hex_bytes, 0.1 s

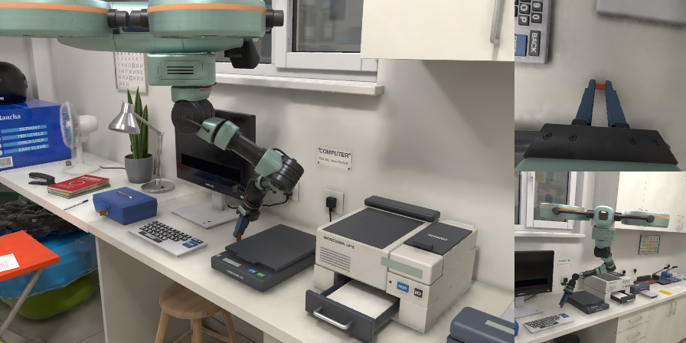R -66 653 1539, -33 88 33, 71 0 70, 17. Camera 685, 0 26 96, 100 0 0

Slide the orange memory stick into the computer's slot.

8508007B37E5801831FFF
